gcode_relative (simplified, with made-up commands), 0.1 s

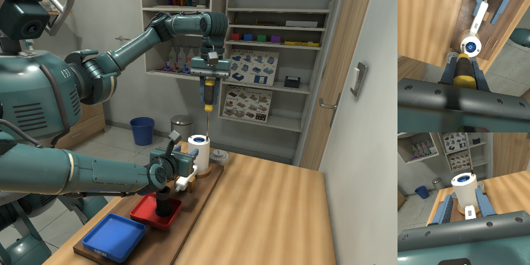R 439 158 155, -1 98 -17, 100 1 -1, 46. L 466 259 291, -1 -1 -100, -99 -13 1, 29. Base. Camera 691 -402 508, -32 84 -43, 93 37 3

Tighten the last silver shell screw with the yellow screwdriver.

T2 G91 G1 X-0.2 Y0.4 Z-0.1 A0.1 B-0.1 C-12.3 S18.4
